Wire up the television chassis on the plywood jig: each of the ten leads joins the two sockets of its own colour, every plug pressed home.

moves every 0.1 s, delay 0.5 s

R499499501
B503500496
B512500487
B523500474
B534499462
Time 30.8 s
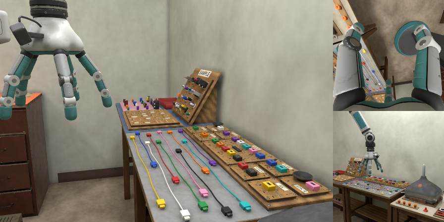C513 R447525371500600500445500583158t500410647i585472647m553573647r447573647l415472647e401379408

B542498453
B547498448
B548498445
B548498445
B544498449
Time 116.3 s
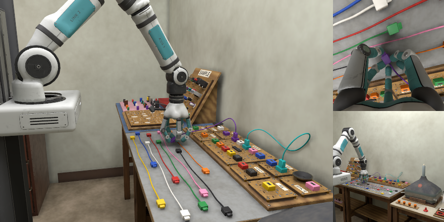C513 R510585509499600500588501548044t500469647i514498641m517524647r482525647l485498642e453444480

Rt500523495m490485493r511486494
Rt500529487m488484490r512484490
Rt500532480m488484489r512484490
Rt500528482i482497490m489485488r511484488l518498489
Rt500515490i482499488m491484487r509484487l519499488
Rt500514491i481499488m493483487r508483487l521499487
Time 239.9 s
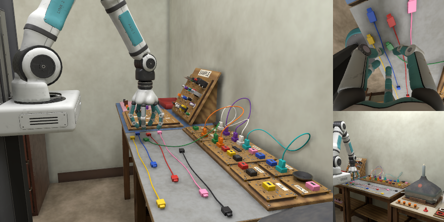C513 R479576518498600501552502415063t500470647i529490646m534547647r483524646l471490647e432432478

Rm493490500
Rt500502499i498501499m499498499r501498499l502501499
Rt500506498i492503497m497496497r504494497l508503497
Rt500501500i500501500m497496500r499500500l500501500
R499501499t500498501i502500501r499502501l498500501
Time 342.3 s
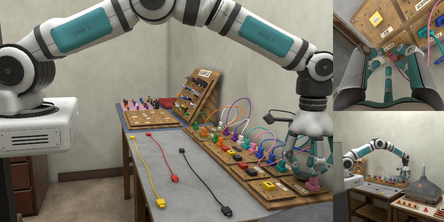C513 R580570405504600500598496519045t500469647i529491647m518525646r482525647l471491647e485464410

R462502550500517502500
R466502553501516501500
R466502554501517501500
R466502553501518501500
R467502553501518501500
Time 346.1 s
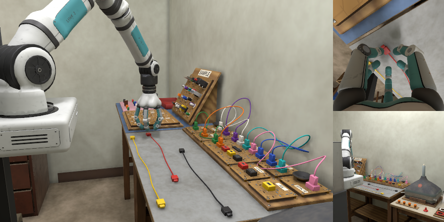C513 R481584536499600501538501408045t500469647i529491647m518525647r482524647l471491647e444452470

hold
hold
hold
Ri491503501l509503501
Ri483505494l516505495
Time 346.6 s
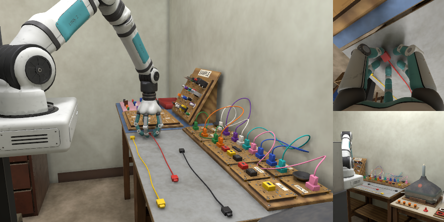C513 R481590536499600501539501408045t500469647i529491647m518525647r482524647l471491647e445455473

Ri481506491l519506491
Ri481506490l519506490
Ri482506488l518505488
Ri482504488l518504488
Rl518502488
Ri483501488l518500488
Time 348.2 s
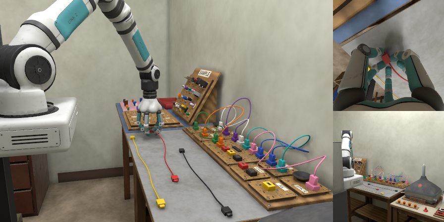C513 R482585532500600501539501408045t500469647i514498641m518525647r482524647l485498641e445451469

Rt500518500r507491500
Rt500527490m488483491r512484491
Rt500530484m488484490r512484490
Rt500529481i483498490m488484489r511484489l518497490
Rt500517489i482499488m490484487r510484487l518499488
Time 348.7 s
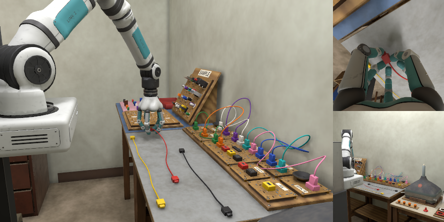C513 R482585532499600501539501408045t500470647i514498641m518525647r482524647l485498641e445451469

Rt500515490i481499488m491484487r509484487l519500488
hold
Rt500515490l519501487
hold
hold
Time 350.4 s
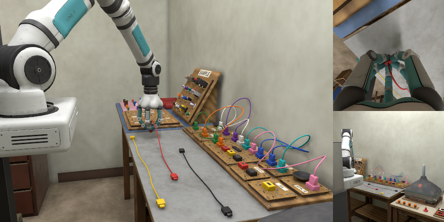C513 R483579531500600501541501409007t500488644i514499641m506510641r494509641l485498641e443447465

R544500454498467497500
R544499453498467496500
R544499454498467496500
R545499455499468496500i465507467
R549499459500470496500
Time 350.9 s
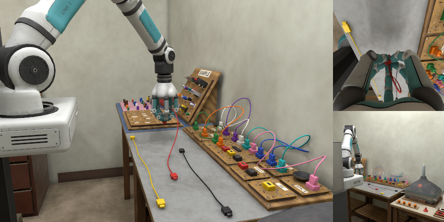C513 R503569511503600498577497436006t500489644i514500641m506510641r494509641l486498641e448441453

R552499465500472496500
R554502479500477497500i465507468m480471466r520471467
R550506492500484498500
R533511498499492498500
R514513499
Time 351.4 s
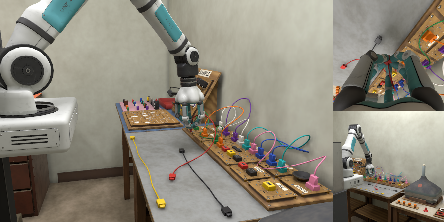C513 R528569486510599500599490492006t500489644i514500641m506509641r494509641l486498641e457441442

R503508499500500499500
hold
hold
hold
hold
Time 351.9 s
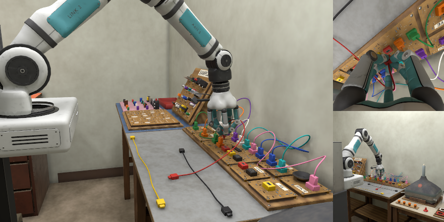C513 R552574478513599503596486523006t500489644i514500641m506509641r494509641l486498641e469451441

hold
R499499500
hold
hold
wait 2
Ri491501492l509502492
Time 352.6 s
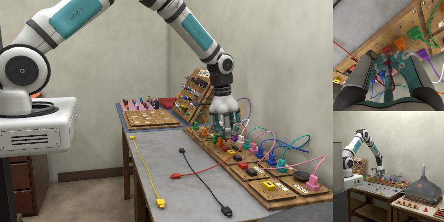C513 R552574478514599503596486523006t500489644i514500641m506509641r494509641l486498641e469451441

Ri509497499l491497499
Ri511497501
Ri520495508l491498499
Ri520493507l489496500
Ri520492506m480473467r520473468l493497501
Rt500532473i521492504l496498502
Ri521492502
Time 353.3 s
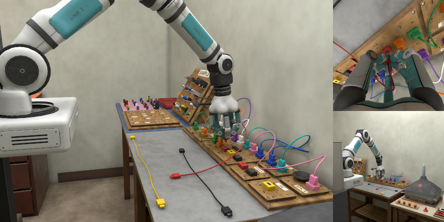C513 R552574478514599503596486523005t500487644i519498640m505508641r494507640l481496639e469451441

Ri522493501l501500501
Ri522493499
hold
hold
R502503499499501507500
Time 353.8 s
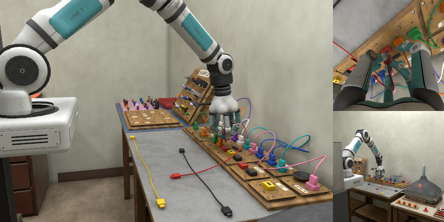C513 R552574478514599503596486523005t500487645i552486649m505508641r494507640l472493641e469451441

R504507499498502512500
R503509499498502509500
R500507499
R499505499
R499504499
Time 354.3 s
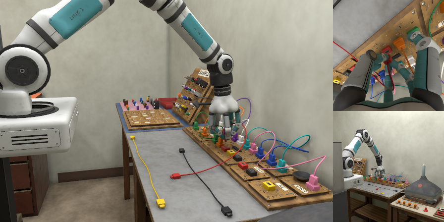C513 R553575478507600502597493522005t500487645i571480648m505508641r494507640l473493641e471453442

R500504499
R500503500
R499502499
hold
hold
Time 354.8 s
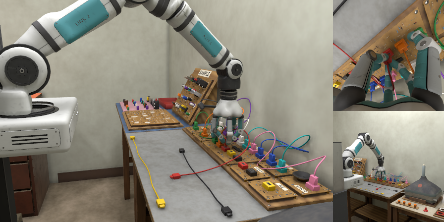C513 R553579478502600501598498521005t500487644i571480648m505508641r494507640l473493641e476459443

hold
R499502499
R499503499
R499504499
R499506499
R498508499
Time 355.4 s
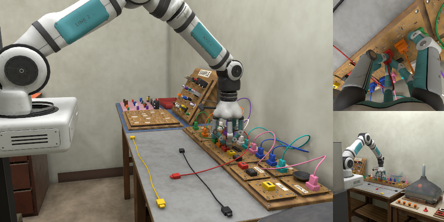C513 R554580478502600501598498521005t500487645i571480648m505508641r494507640l473493641e476459443

R498511499
R498513499
R498514499
R498515499i518494494
R499517499
R499515499i517494493
R498518499i513495493
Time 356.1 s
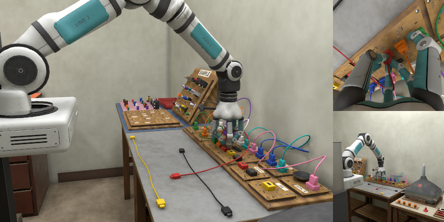C513 R554581478502600501598498521005t500487644i571480648m505507640r495507640l473493641e476460443

R498520499
R498522499
R498524499i503499498
R501501500500500500500
hold
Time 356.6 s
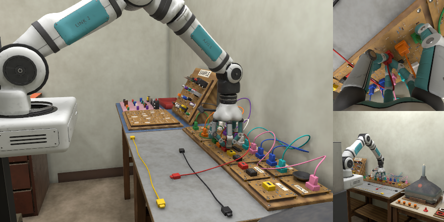C513 R554582478503600501598497521005t500487644i592473640m505507640r495507640l473493641e477461444

hold
hold
R501502500
hold
Rt500525482m486482484r513482485
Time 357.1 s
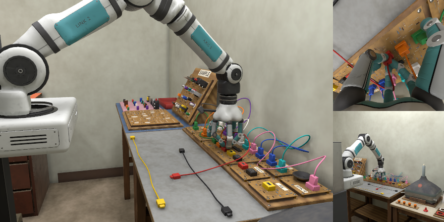C513 R554582478502600501598498521004t500486644i596471638m505507640r495506640l473493641e477461444

Rt500497496m509512506r491512506
Rt500487496m509512505
Rt500487496
Rt500487496m507511503r492511504
Rt500487504i500499502l502500503
Rt500492506i498499503r497505501l504500503
Rt500496507i497499504l505500503
Ri499499503l503500503
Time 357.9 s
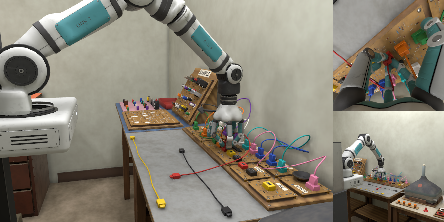C513 R554583479502600501598498521027t500476640i596471638m512516645r488516645l473493641e477461444

Ri500499501
hold
hold
R499497499i489503505m501502500r499502500l495498500
R499493499t500504500i486504505
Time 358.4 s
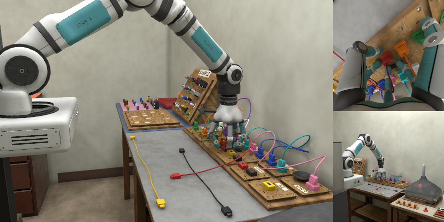C513 R554583479502600501598497521044t500465646i595470641m516523646r484522647l476493645e477461444

R499487499i484505505l495498500
R499483499i486504502
R495481497i488504501
R488480496i489504500
R474478493i489504500
R461478488i489504500
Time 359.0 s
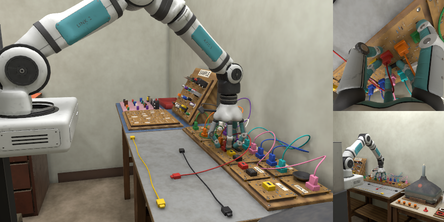C513 R554581479503600501598497521045t500467646i585472645m517524646r483523646l473491646e476459443

R455487477500498501500i489504500
R456498467500497501500i489503500
R461505460499496502500i489503500
R466507456499495502500i489503500
R468507454499496502500i489504500
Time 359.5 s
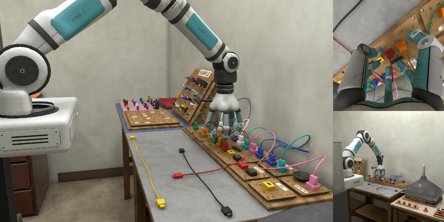C513 R546571477503600501598497521044t500469646i567478647m517525646r483524647l471491647e466447440

R468507454499496502500i489504500
R468508454499496502500i489504500
R470510457500496501500i488504500
R479511469i488504500
R488511482
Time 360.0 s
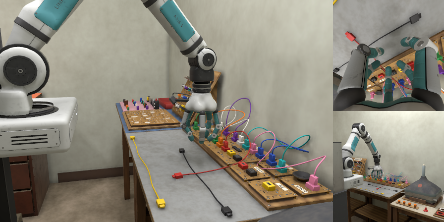C513 R522571455501600500596499528044t500469646i549484647m517525646r483524647l471491647e454436430

R494507492499500501500t500504499i497501498m497495498r503495498l506502498
Rt500500501i495501500m501500500r500501500l500499500
Rt500499500i497501500r499501500l499500500
Ri497501501m502502501
Rt500499500
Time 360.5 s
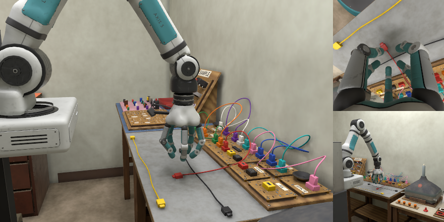C513 R509577436499600501594501533044t500469646i533489647m517525646r483524647l471491647e450433423

hold
hold
hold
R502507500500501499500
R504516501500503499500
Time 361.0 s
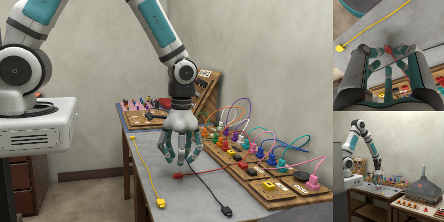C513 R508578436498600500594502533045t500469646i529490647m518524646r482524646l471491646e451433423

R504520502500503500500
R502519501500502500500
R501515500
R500511499
R499508499
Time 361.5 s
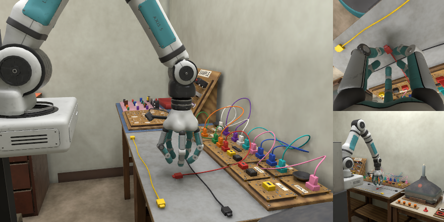C513 R509580436499600500595501532045t500469647i529491647m518524647r482524646l471491646e454435424

R499505499
hold
R500500499
Rt500501500
hold
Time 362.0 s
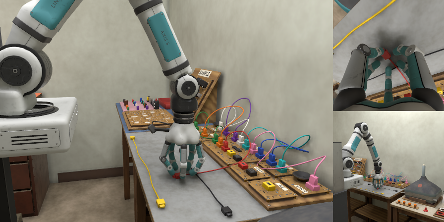C513 R510590436499600499596501529045t500469647i529491647m518524647r482524646l471491646e460439425

hold
Ri496501500l504501500
Ri491503501l509503501
Ri481506490l519506491
Ri481506490l519506490
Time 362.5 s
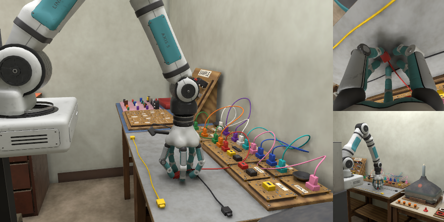C513 R510590436499600499596501529045t500469647i529491647m518524647r482524646l471491646e461440425

Ri481506489l519506489
Ri483505487l518505487
Ri482504487l518503487
Ri483502487
Ri483500489l517499489
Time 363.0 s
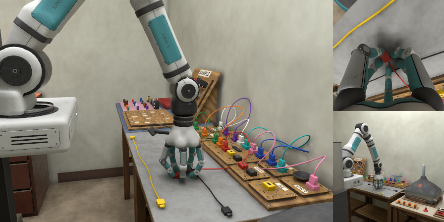C513 R510590436499600499596501529044t500470647i515496642m518524647r482524646l485496641e461440425

hold
hold
R507489502
R514480504
R511485503
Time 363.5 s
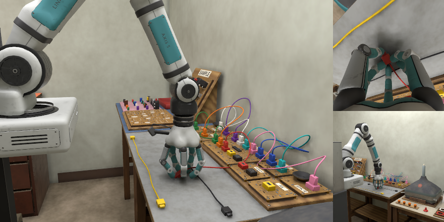C513 R510590436499600499596501529044t500470647i515499640m518524647r482524646l486499640e461440425

hold
hold
hold
Rt500510500m494492501r506492501
Rt500518499m493491500
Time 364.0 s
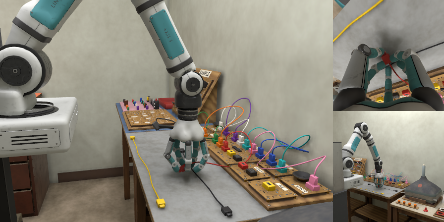C513 R515585438499600499596501529044t500470647i515498640m518524647r482524646l485498640e459438425

Rt500523492m488484490r512484490
Rt500515498m488484489r512484489
Rt500529485i483498490m489484489r512484489l517497490
Rt500531478m490485487r510485487
Rt500534468m491485487r509485487l517501489
Rt500533468i483500489m491484487r509484487
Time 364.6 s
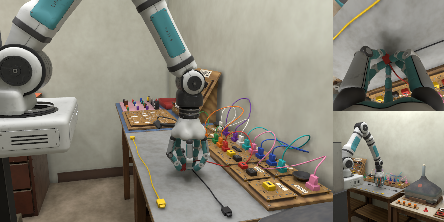C513 R515585438499600499596501529029t500478648i515499640m513518647r486519647l485499640e459438425

hold
Rt500531471r509483487
hold
hold
hold
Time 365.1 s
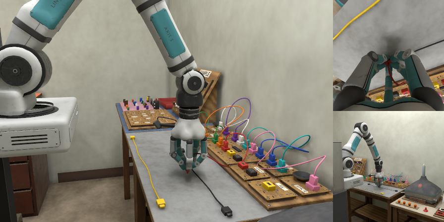C513 R515585438499600499596501529007t500490644i515499640m506511641r494511641l485499640e459438425

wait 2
R500491499
R501481499
R509469500500501499500
R521463501
R537470503501502500500
R549482504501502500500
R556493504501502499500
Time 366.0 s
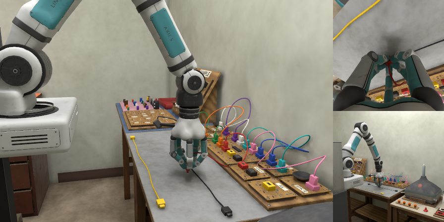C513 R515581438499600500596501529007t500491644i514500640m506511641r494511641l485499640e456436424

R557499504501502498500
R553504504500502499500
R547507504500501499500
R531511502
R513512500
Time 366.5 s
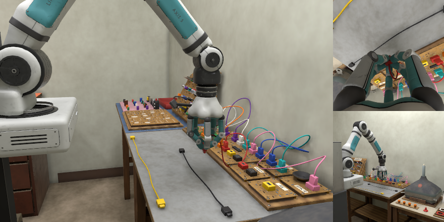C513 R533569439500600500596500527007t500491644i514500640m506511641r494511641l485499640e461439424

R503507500
hold
hold
hold
hold
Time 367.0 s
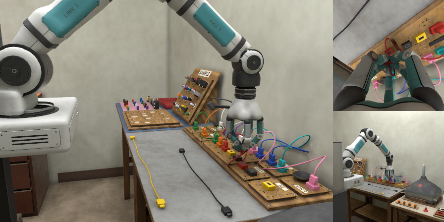C513 R558573441501600501597499525007t500491644i514500640m506511641r494511641l485499640e475452426

R500503499
R500508499500501501500
R499509499
R499507500
R499506500
R499505499
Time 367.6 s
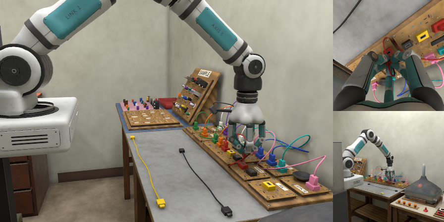C513 R558575441501600501597499525007t500491644i514500640m506511641r494511641l485499640e475452426

R500504499
R500503499
hold
hold
Rt500508495i493498499m497492497r503493497l507498499
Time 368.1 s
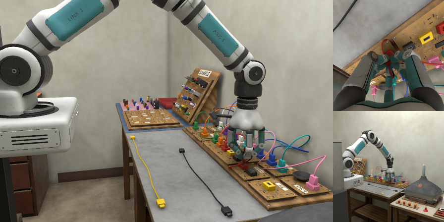C513 R558579441500600501597499524007t500491644i514500640m506511641r494511641l485499640e477455426

Rt500520485i477503486m487479483r513479483l523503486
R499502499t500530473i466507470m480470467r520470467l535506470
Rr519471468
Rt500532472i465507469m480471466r520471467
R498504499
R498506499
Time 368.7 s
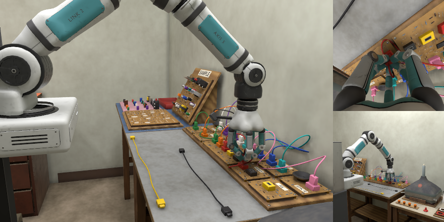C513 R558580441501600501597499524008t500489644i515500640m506511641r494511641l485499640e478455426

R498508499
R498510499
R498511499
R497512499
R497512499
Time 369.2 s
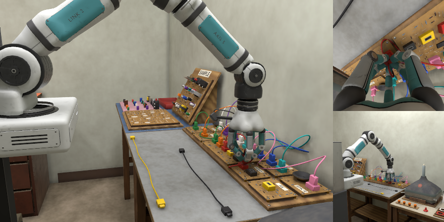C513 R558580441501600501597499524006t500489644i514500640m505510641r495510641l486499640e478455426

R498514499
R498517499
R498519499
R498521499
R498524499
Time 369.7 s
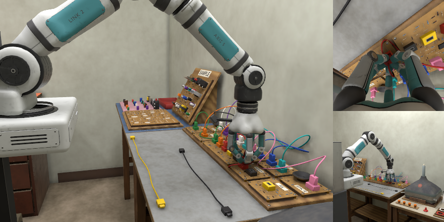C513 R558582441501600501597499524006t500489644i514500640m505510641r495510640l486499640e479456426

R502501500500500500500
hold
hold
hold
hold
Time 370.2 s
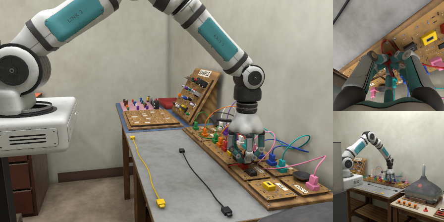C513 R558582441502600501597498524006t500489644i514500640m505510641r495510640l486499640e479457426

hold
R500499499500500500500
hold
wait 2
R499499499500500500500
hold
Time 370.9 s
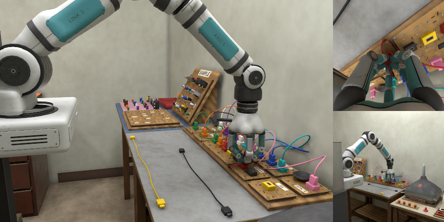C513 R558581441501600501597499524006t500489645i514500640m505510641r495509641l486499640e479456426

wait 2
Rt500531473i466507470m481471467r519472468
Rt500521483i475505481m486479479r513479480l526504481
Rt500500496i496498498m500497497r500498498l505498498
Rt500483502i513493506m511512505r489513506l488493506
Rt500481502i516491506m513516506r487516506l485492506
Rt500481503i516490506m514517506r488515506l483492506
Rt500492501i508495502m506508502r492511503l492496502
Rt500499500i502498500m501502500r494509502l498499500
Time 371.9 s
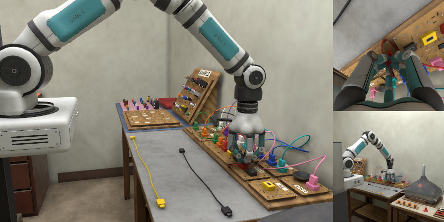C513 R558581441501600501597499524007t500488644i514500641m506510641r494509641l486498641e479456426

Rt500502500i499501500m499499500r495508502l501501500
hold
hold
R501500499i499500500
R502501500500500499500
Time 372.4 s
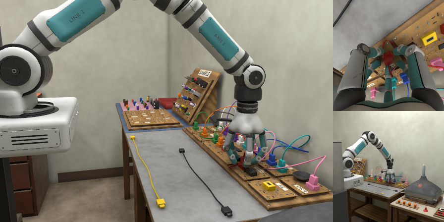C513 R558581441501600501597499524046t500468646i530490647m519526647r482523646l470490647e478456426

Rr499504502
R500498499r499503502
R500495499
R500493499r499502501
R499489499
